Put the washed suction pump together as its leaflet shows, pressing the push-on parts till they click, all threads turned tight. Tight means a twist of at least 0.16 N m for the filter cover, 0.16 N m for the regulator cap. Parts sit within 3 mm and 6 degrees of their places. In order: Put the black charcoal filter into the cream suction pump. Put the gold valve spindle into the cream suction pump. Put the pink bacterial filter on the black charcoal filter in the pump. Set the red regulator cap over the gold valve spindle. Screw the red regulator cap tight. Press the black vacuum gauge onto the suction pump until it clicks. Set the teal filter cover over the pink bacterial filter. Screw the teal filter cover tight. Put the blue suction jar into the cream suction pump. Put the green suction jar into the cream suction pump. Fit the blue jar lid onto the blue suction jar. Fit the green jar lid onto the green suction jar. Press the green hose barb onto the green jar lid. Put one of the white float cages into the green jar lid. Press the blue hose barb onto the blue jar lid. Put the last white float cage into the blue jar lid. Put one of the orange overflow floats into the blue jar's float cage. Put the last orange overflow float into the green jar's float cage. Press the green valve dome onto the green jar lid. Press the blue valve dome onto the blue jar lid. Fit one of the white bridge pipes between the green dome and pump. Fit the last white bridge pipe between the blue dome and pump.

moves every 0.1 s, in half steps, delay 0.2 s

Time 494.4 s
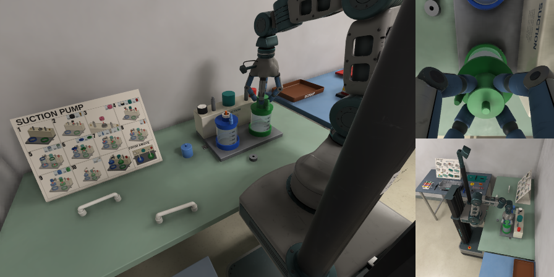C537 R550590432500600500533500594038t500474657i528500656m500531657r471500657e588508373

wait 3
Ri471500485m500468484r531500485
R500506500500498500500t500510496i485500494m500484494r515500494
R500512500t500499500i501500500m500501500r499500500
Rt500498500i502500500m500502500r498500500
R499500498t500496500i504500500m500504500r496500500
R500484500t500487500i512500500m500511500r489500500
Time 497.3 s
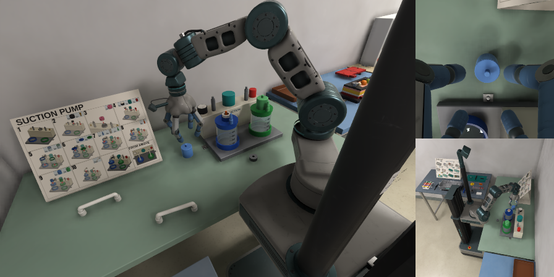C537 R469610406501600500532500595071t500455657i545500657m500545658r455500657e534521386

hold
hold
hold
R501512502t500505500i496500500m500495500r505500500
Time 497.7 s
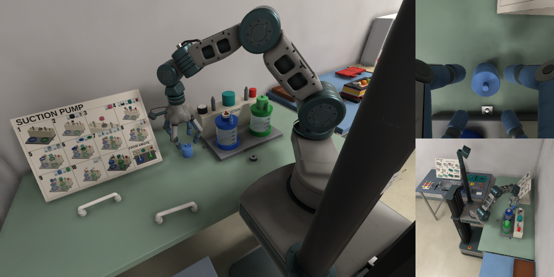C537 R469614406500600500532500595071t500455657i545500657m500545658r455500657e533522386

R501526504e495514504
R501538504t500505500i496500500m500495500e491518505
R501542502t500505500i496500500m500495500r504500500e493520504
R500538500t500504500i496500500m500495500r504500500e492516502
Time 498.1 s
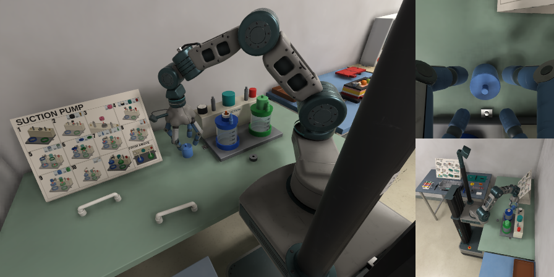C537 R469619406500600500532500595062t500460657i542500657m500541658r459500657e532524387

R500532500t500504500i496500500m500495500r504500500e492512502
R500518500t500504500i496500500m500495500r504500500e496506501
Rt500504500i496500500m500495500r504500500e498502501
Rt500504500i496500500m500495500r504500500
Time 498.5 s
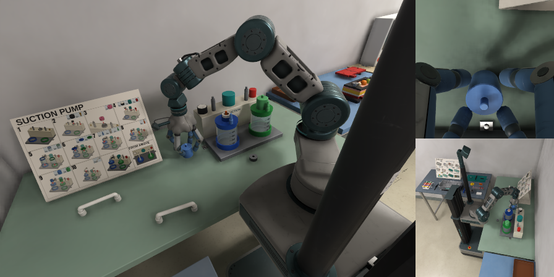C537 R469626406500600500532500595050t500465657i537500657m500535658r464500657e530527387

Rt500504500i496500500m500495500r504500500
Rt500504500i496500500m500495500r504500500
Rt500499500i496500500m500499499r504500500
Rt500499500i496500500m500500499r504500500
R501496502t500501500i501500500m500498499r501500500
R503478501t500510497i489500496m500485495r512500495
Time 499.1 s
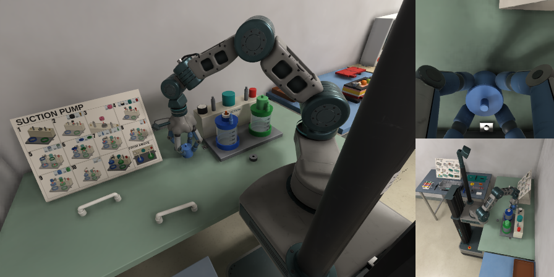C537 R469626406500600500532500595043t500468658i531500657m500531658r469500657e530527387

R506456500t500518492i477500489m500473488r524500488
R518430503t500522489i468500483m500466482r532500482
R533408506r531500484
R547392510i470500484
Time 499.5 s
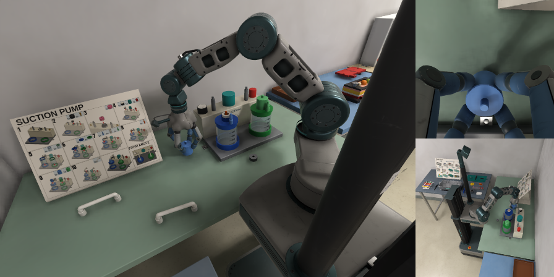C537 R470619406500600500532500595039t500471657i529500656m500529657r471500657e534523386

R556384511t500520491
R565386513
R571390513499502498500
R581398516
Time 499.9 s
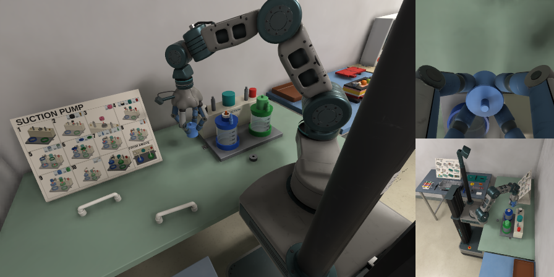C537 R481595409499600500532500595038t500471656i529500656m500529657r471500656e549514383

R590414519
R597448519
R594484518
R567516512
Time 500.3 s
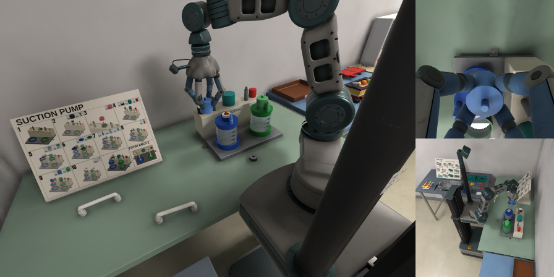C537 R499575412499600500533500594038t500471656i529500656m500529657r471500656e566509379

R538532507
R516524503
hold
hold
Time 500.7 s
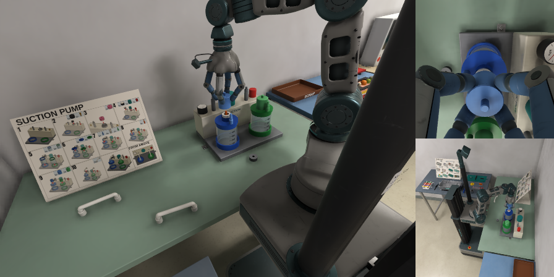C537 R512579414500600500533500594038t500471656i529500656m500529657r471500656e573508377

R500500500
R500502500
R500510500
R498522501
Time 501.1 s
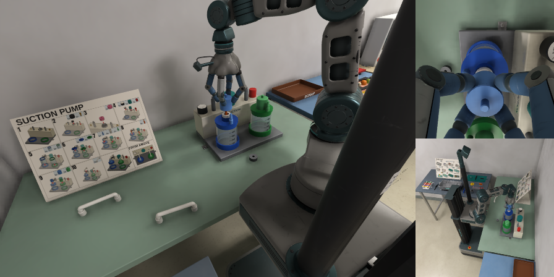C537 R512579414500600500533500594038t500471656i529500656m500529657r471500656e573508377

R498528501
R500530500
R502532499m500466481
R500532500
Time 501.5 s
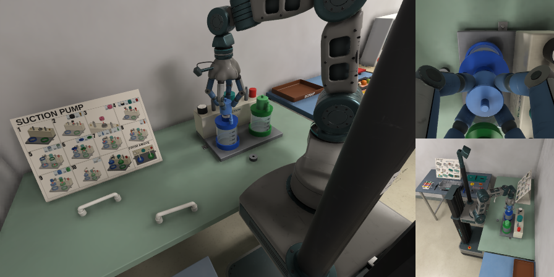C537 R512585414500600500533500594038t500471656i529500656m500529657r471500656e572508377

R500534500
R500534500
R500532500
R500536500m500467483
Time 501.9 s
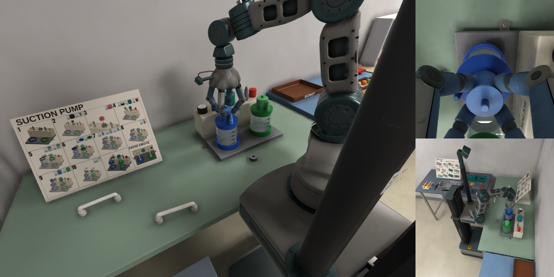C537 R512591414500600500533500594038t500471656i529500656m500529657r471500656e571508378

R500536500
R500532500
R501522502
R501508502
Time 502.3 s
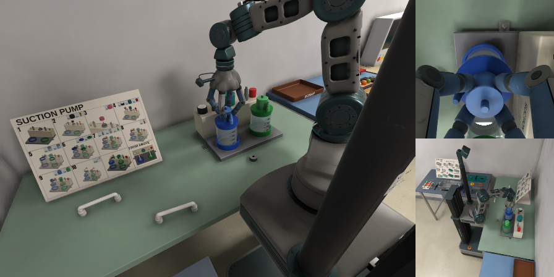C537 R512592414499600501533500594038t500471656i529500656m500528657r472500656e571508378

R500498500
R500488500
R500488500
hold
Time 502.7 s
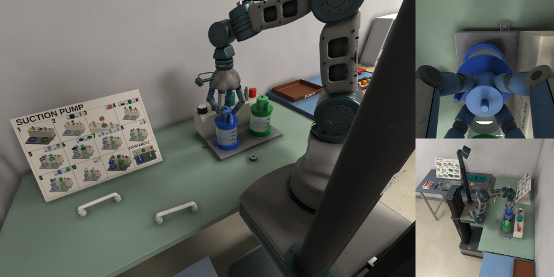C537 R512591414500600500533500594038t500471656i529500656m500529657r471500657e572508378

hold
hold
hold
R500498500
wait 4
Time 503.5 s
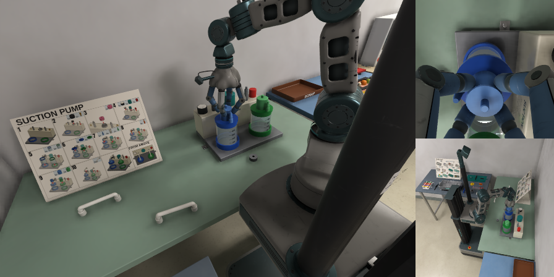C537 R512590414500600500533500594038t500471656i529500656m500529657r471500657e572508378

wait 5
R502506499500498500500t500511496i484500494m500482493r516500493
R504514499500496500500t500500501i500500501m500501500r499500500
Rt500498500i502500500m500502500r498500500
R500500500t500496500i504500500m500504500r496500500
R499484503t500497499
R500462500
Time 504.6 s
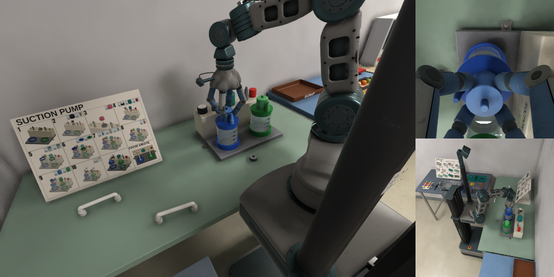C537 R512591414500600500531500595043t500469657i531500657m500531658r469500657e572508378

R497442490
R489436478500502500500t500499500i501500500m500503500r498500500
R469448451t500498501i502500500
R454468422500504500500r498500501
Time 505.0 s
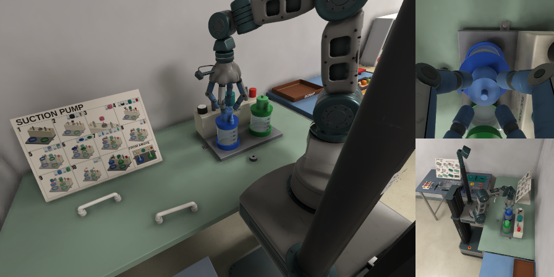C537 R512582413500600500532500595048t500466656i534500657m500533658r466500657e573507376

R444500405500504500500t500498501
R442528397497504499500i501500501m500501500e468508491
R442546397497506499500
R444556398498508501500
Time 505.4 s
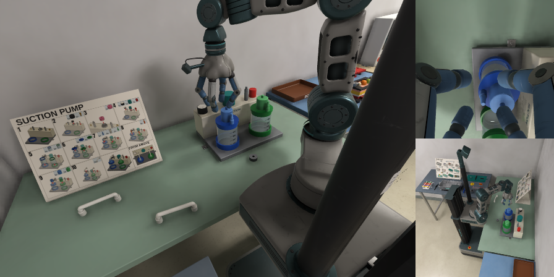C537 R501578396500600501534499594052t500464657i535500657m500536658r464500658e569507374

R441562401499506503500
R442564403499506503500
R443564403500506500500
R444566405500506500500
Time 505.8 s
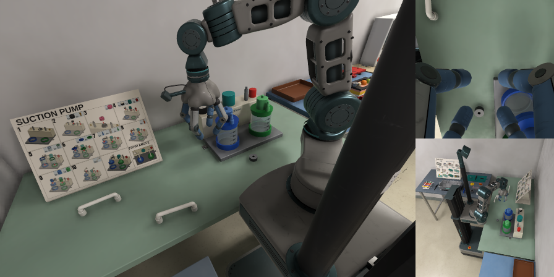C537 R489590374500600500539500592053t500464657i536500658m500536658r464500658e557510372

R444568405499506503500
R447568406499506503500
R448568410498506501500
R450566417
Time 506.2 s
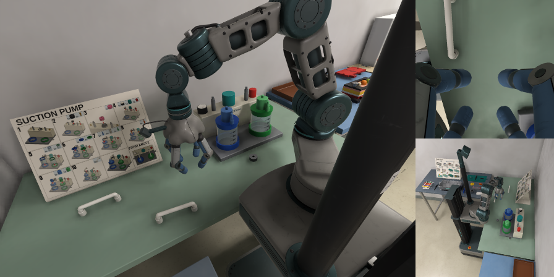C537 R477604353501600501544499590053t500464657i536500658m500537658r464500658e540515366

R463554438499502503500
R477540461
R488520483
R496506495
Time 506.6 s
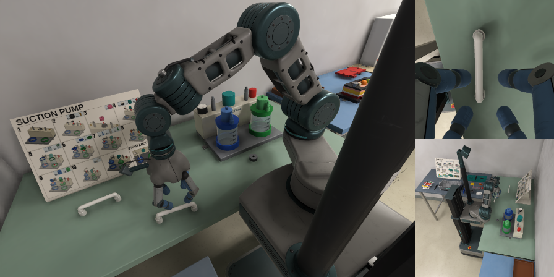C537 R468617337501600500546499589053t500464657i536500658m500537658r464500658e527521359

R500500500
hold
R498502501t500505500i494500500m500494500r506500500
R499514503
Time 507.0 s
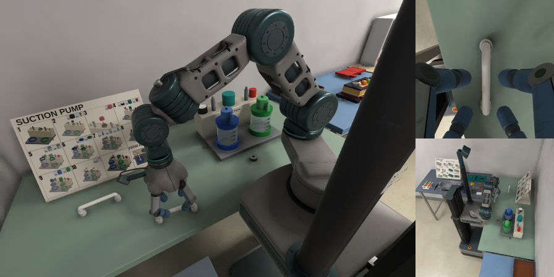C537 R467619335500600500546500589053t500464657i536500658m500537658r464500658e527522359

R497528503t500505500i494500500m500494500r506500500
R497534503t500505500i494500500m500494500r506500500
R498532501t500505500i494500500m500494500r506500500e494518496
R500520500t500505500i494500500m500494500r506500500
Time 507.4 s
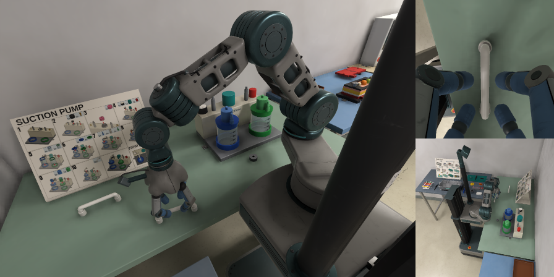C537 R466623336500600500546500589042t500469657i530500658m500530658r470500658e525523358

Rt500505500i494500500m500494500r506500500
Rt500505500i494500500m500494500r506500500
Rt500505500i494500500m500494500r506500500
Rt500505500i494500500m500494500r506500500
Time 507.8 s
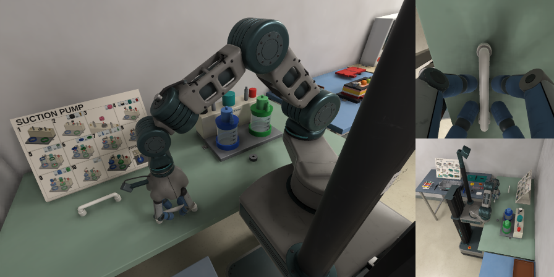C537 R466626336500600500546500589028t500476658i523500658m500523658r477500658e525525358

Rt500505500i494500500m500499500r501500500
Rt500504498i493500496m500493496r508500496
Rt500510494i483500490m500482490r518500490
R501498502t500516491i474500484m500474485r527500484
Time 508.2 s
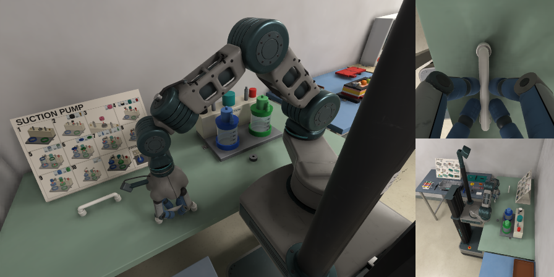C537 R466626336500600500546500589020t500480658i519500659m500520658r480500658e525525358

R501482502t500516491i474500484m500474485r527500484
R504468505500502500500
R515462520500506500500
R528460541500512500500
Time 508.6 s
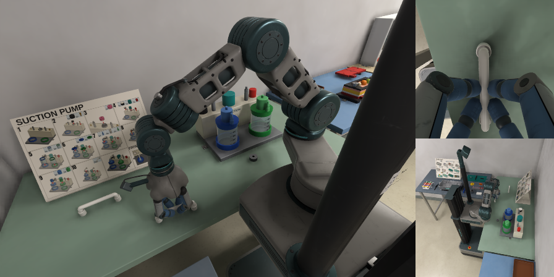C537 R466623336500600500546500589016t500482656i517500657m500517657r483500657e526524359

R542452564500518500500
R553446580500526500500
R557446587499532498500
R559446586499534498500
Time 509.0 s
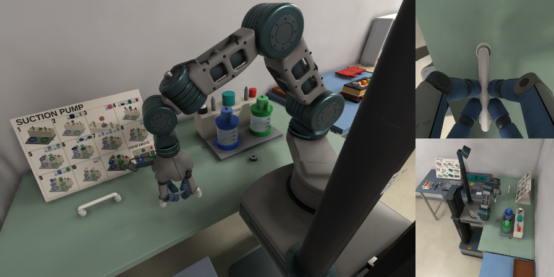C537 R475613349499600500558501582016t500482656i517500657m500517657r483500657e539517365

R557446585501536497500
R557446585501538497500
R557448585502542499500
R557448585500542500500
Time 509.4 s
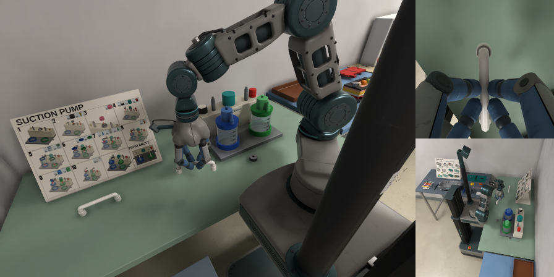C537 R486602365500600500575501566016t500482656i517500657m500517657r483500657e555511371

R554448583499542498500
R554448581501544497500
R554448581501544497500
R554446581500544500500
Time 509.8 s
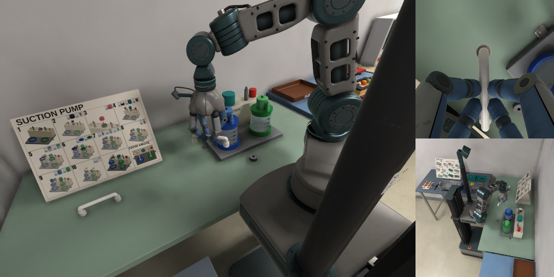C537 R498591384499600499592501539016t500482656i517500657m500517657r483500657e569508373

R554444581500544500500
R554442581501540497500
R556442583501528497500
R562444587500518500500
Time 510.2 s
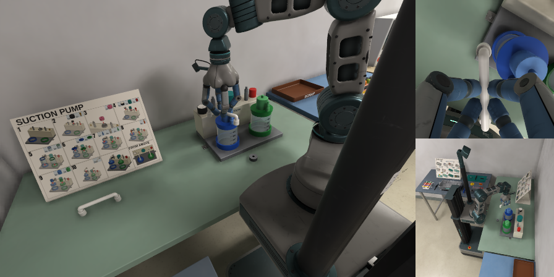C537 R510579402499600499600501506016t500482656i517500657m500517657r483500657e577507373

R567452592500514500500
R570464593501514497500
R571482591501522497500
R571498589500528500500e509510527
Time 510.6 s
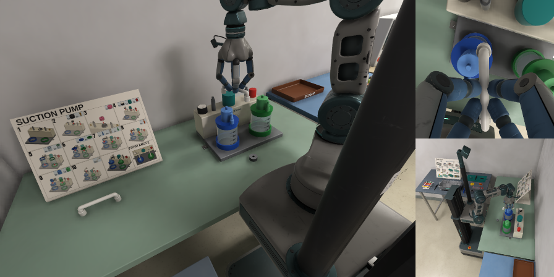C537 R524568421499600500600501492016t500482656i517500657m500517657r483500657e580507376

R570518587500528500500e506514532
R562534577500526500500e505514530
R539540550500518500500e504510520
R519536525502510499500e501508510
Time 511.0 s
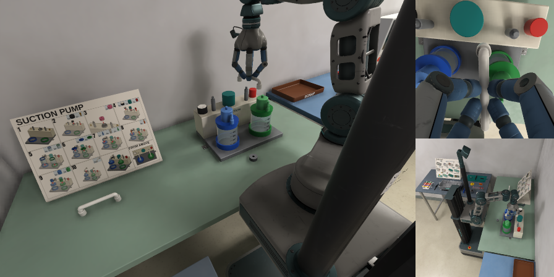C537 R542570442500600499595500470016t500482656i517500657m500517657r483500657e581510382

R507520508e501504502
R500506500e499500498
hold
hold
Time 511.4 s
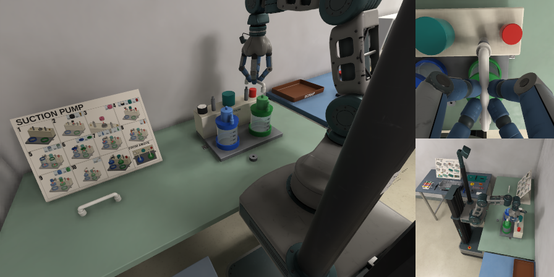C537 R545575445500600500594500466016t500482656i517500657m500517657r483500657e582511384

hold
R498502501
R498512501
R498522501t500514493i474501484m499475485r526501484
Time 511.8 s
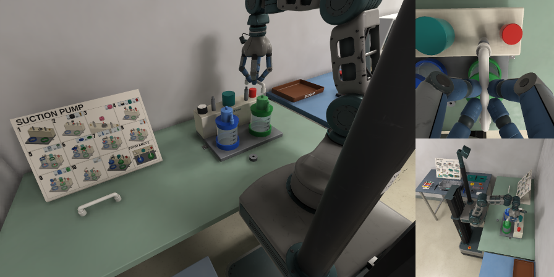C537 R544575445500600500594500466016t500482656i517500657m500517657r483500657e582511384

R500530500
R500534500
R500534500
R500532500
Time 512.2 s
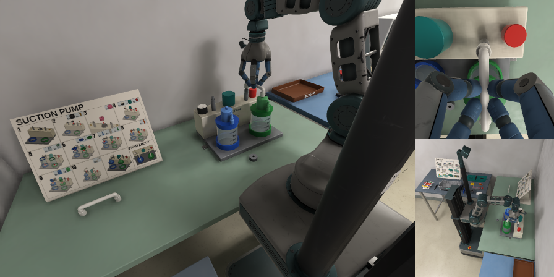C537 R544581445500600500594500466016t500482656i517500657m500517657r483500657e582511384

R500534500t500515492i475500485
R501530502
R498518501
R498508501
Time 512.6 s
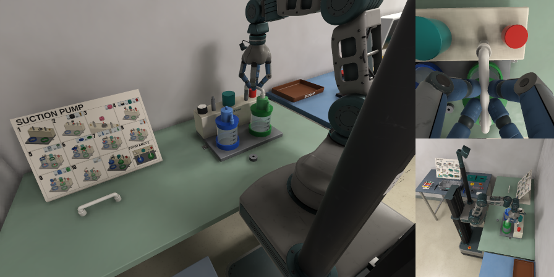C537 R544581445500600501594501466016t500482656i517500657m500517656r483500656e582511384

R498498501
R500490500
R500490500
hold
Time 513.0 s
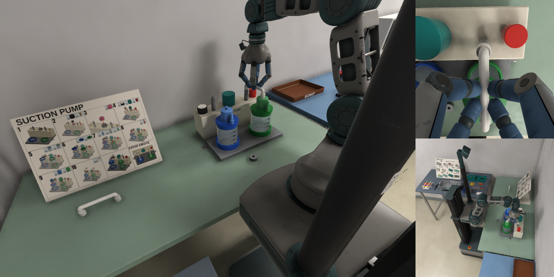C537 R544581445500600500594499466016t500482656i517500657m500517657r483500657e582511384

hold
R498494501t500508496i487500493m500487493r514500493
R498496501t500500499i500500499m500500499r500500499
Rt500498500i502500500m500502500r498500500
Rt500496500i504500500m500504500r496500500
R499478498t500489501i512500500m500510500r489500500
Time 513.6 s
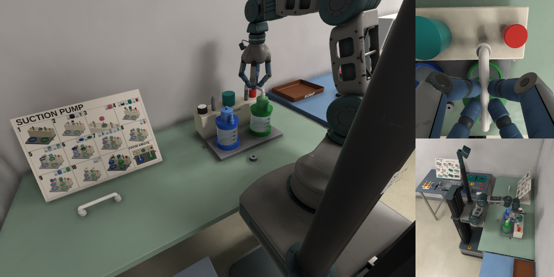C537 R544581445500600500594500466019t500481656i518500657m500519657r481500657e582511384

R494460494t500485501i517500500m500516500r485500500
R472452479500498500500t500490501i512500500m500512500r489500500
R446458463500496500500m500506500
R419476444498494501500i501500500
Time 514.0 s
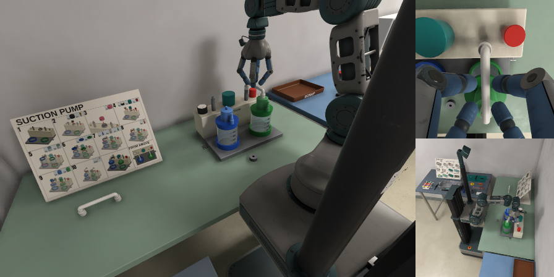C537 R542573444500600500594500466047t500467657i533500657m500533657r468500657e581510383

R403494433498494501500
R398510430499490498500
R398518430500484500500
R400522429500476500500
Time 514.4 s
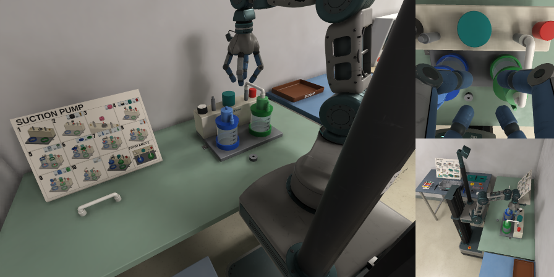C537 R522571430500600500596500471049t500466657i534500657m500534657r466500657e574509381

R405526432500470500500
R406532436500464500500e449512506
R409536439498460501500e445518505
R411536440499458503500
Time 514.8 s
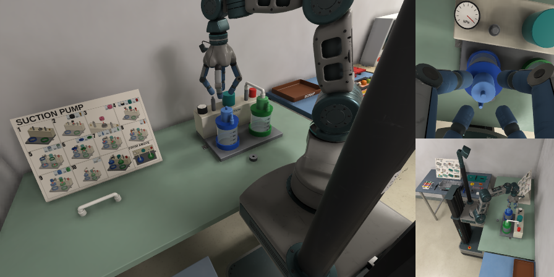C537 R503576417501600500599500489049t500466657i534500657m500534657r466500657e564510381

R411536440499458503500
R411536438500456500500
R411536440501456502500
R411536440501456502500
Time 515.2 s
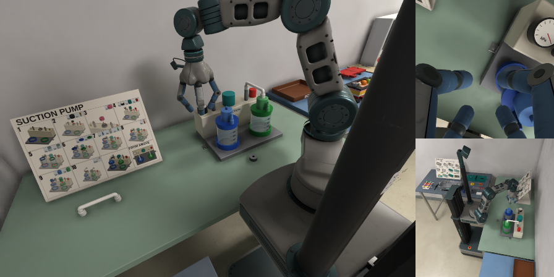C537 R483583404500600500598500521049t500466657i534500657m500534657r466500657e549514381

R413536440500456500500
R411536438498456501500
R411534440499456503500
R411534440501458502500e420538481
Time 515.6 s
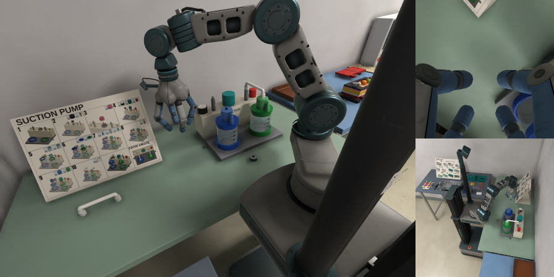C537 R464591390501600500585499552049t500466657i534500657m500534657r466500657e532518379

R411536438501458502500e419544478
R411538438501458502500
R411536438501460502500
R410536436501462502500
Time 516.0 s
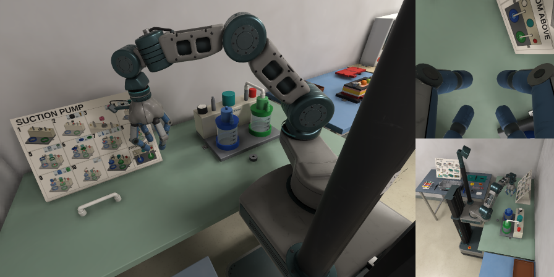C537 R444599377501600500564500577049t500466657i534500657m500534657r466500657e513527375

R408538437499464503500
R406540438498472501500
R404540436501482502500
R405542434501490502500e410560449
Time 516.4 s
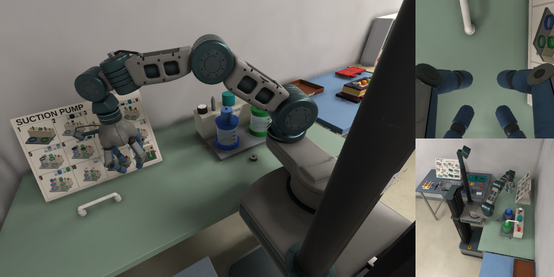C537 R422608362501600499538500593049t500466657i534500657m500534657r466500657e493537367

R413540438e416560449
R433534454501500502500e435546456
R455524470e460534469
R479512488
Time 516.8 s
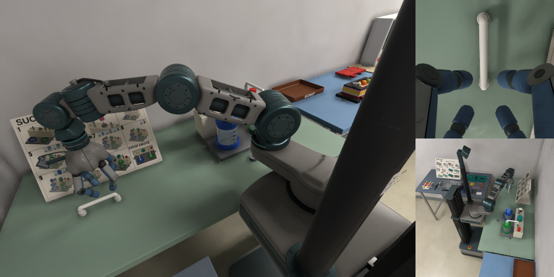C537 R403617348501600500533500594049t500466657i534500657m500534657r466500657e475549356

hold
hold
hold
R499514503500498500500t500505500i495500500m500496500r504500500
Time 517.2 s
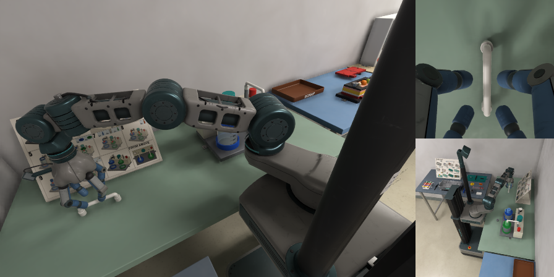C537 R401619347500600500533500594049t500466657i534500657m500534657r466500657e472551355

R497528505
R497534505t500505500i495500500m500496500r504500500
R499532504t500505500i495500500m500496500r504500500
R501520502t500505500i495500500m500496500r504500500
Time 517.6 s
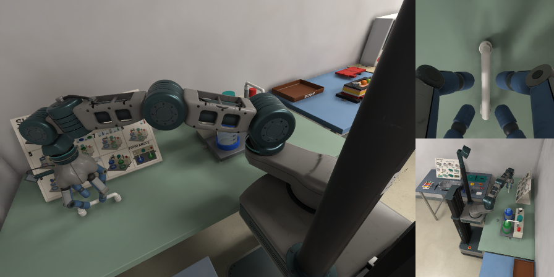C537 R400623348500600500533500595041t500470657i530500657m500531657r469500657e472553355

Rt500505500i495500500m500496500r504500500
Rt500505500i495500500m500496500r504500500
Rt500505500i495500500m500496500r504500500
Rt500505500i495500500m500496500r504500500
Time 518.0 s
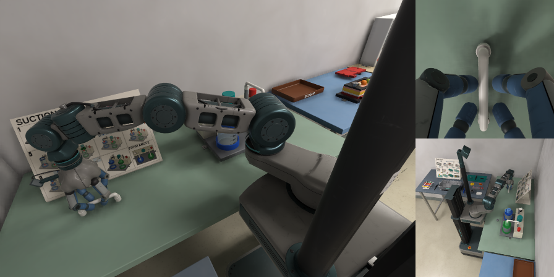C537 R400626348500600500533500595031t500477657i525500657m500527657r474500657e472554355

Rt500505500i495500500m500496500r504500500
Rt500501500i499500500m500496500r504500500
Ri501500499m500496500r504500500
Rt500499499i501500499m500496500r505500500
